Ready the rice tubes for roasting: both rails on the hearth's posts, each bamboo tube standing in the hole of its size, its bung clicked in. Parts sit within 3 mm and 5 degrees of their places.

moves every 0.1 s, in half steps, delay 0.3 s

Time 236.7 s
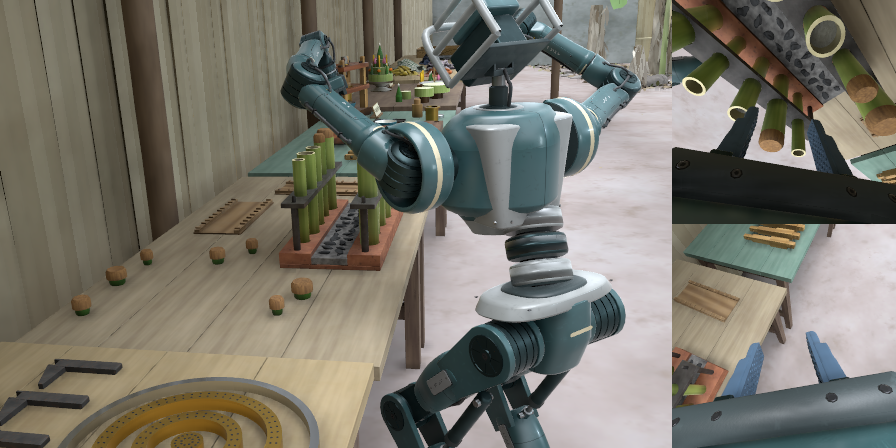C517 R610551765478568570594494535051e679557701 L501574710527596511464500593058e482538631

L402528454503490495500
L407538454503490493500
L411548454503490493500
L419564455503490493500
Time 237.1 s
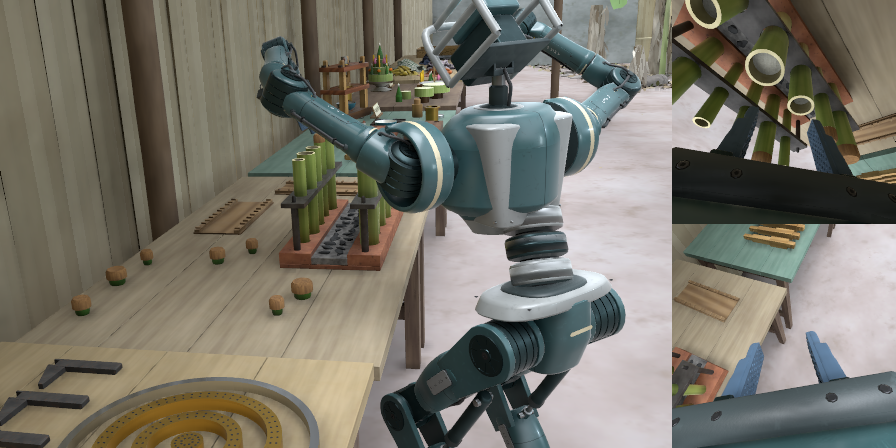C517 R610551766478568570594494535051e679556701 L477576700531594515456500590058e472540620

L427574459503490495500
L436584463503490495500
L444590469503490495500
L451598473503490495500
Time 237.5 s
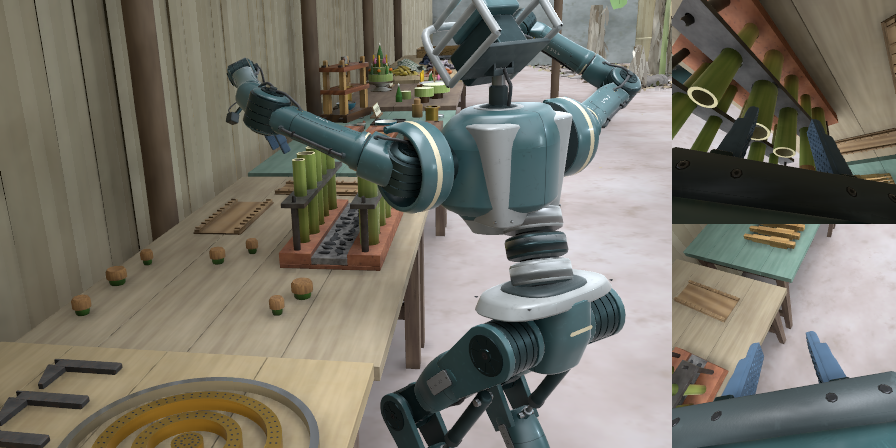C517 R610551765478568570594494535051e679556701 L460587690535592520450500587058e463548609

L457602478504490495500e483540474
L464604483504490495500
L468604489504492495500
L470602493504492495500
